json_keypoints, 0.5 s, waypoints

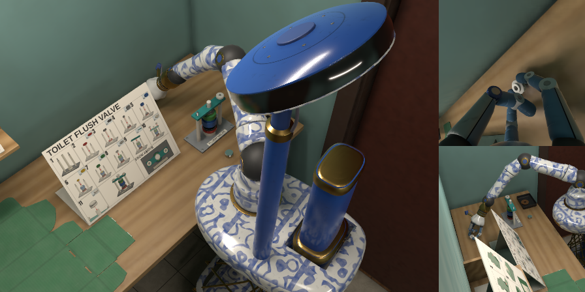R 719 -192 33, 65 16 -75, -73 -18 -67, 33, tips 0 28 102, 15 8 146, -24 14 149. Base. Camera -355 754 1472, 37 -50 -78, -80 -60 0
{"arm": {"points": [641.7, -211.1, 123.0, 738.5, -187.8, 51.0, 700.3, -197.1, 15.9], "thumb": [0.0, 28.3, 101.7], "index": [14.9, 8.3, 146.1], "middle": [-24.1, 13.5, 148.9]}, "base": [0.0, 0.0, 0.000]}

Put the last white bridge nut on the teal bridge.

{"arm": {"points": [639.8, -212.2, 125.8, 734.4, -184.5, 53.1, 705.1, -208.4, 22.3], "thumb": [0.0, 28.5, 102.0], "index": [11.9, 8.7, 145.3], "middle": [-20.7, 12.9, 148.0]}, "base": [0.1, -0.1, 0.000]}
